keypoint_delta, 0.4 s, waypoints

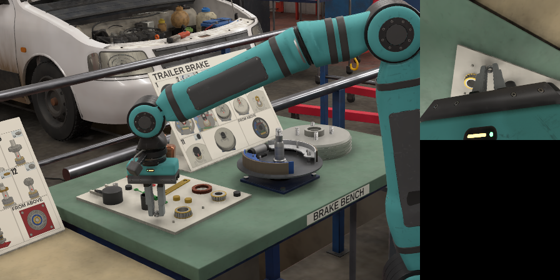R -156 632 1489, 0 100 0, -99 0 15, 14. Camera 1466, -2 30 95, 100 5 0

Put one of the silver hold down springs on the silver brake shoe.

R510379507495501500504500501
